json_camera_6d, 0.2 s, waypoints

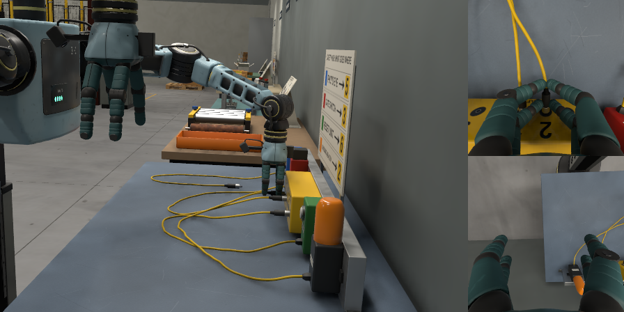R -163 -47 710, -4 98 21, 6 -21 98, 112, tips 19 -66 131, 19 66 131, -19 66 131, -19 -66 131. L 100 91 1360, -5 98 21, 4 -21 98, 0, tips 19 8 130, 19 -7 129, -19 -11 130, -19 11 131. Base. Camera 427, 4 -98 -21
{"right": {"position": [-0.163, -0.047, 0.710], "rotation": [-0.997, -0.054, 0.052, 0.062, -0.207, 0.976], "gripper": 0.112, "thumb": [0.019, -0.066, 0.131], "index": [0.019, 0.066, 0.131], "middle": [-0.019, 0.066, 0.131], "ring": [-0.019, -0.066, 0.131]}, "left": {"position": [0.100, 0.091, 1.360], "rotation": [-0.998, -0.060, 0.031, 0.043, -0.206, 0.978], "gripper": 0.000, "thumb": [0.019, 0.008, 0.130], "index": [0.019, -0.007, 0.129], "middle": [-0.019, -0.011, 0.130], "ring": [-0.019, 0.011, 0.131]}, "base": [0.000, 0.000, 0.000]}

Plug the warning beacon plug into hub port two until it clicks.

{"right": {"position": [-0.161, -0.046, 0.710], "rotation": [-0.997, -0.057, 0.052, 0.062, -0.206, 0.976], "gripper": 0.112, "thumb": [0.019, -0.066, 0.131], "index": [0.019, 0.066, 0.131], "middle": [-0.019, 0.066, 0.131], "ring": [-0.019, -0.066, 0.131]}, "left": {"position": [0.109, 0.093, 1.360], "rotation": [-0.998, -0.050, 0.032, 0.041, -0.205, 0.978], "gripper": 0.000, "thumb": [0.019, -0.020, 0.111], "index": [0.019, 0.030, 0.097], "middle": [-0.019, 0.031, 0.097], "ring": [-0.019, -0.031, 0.097]}, "base": [0.000, 0.000, -0.001]}
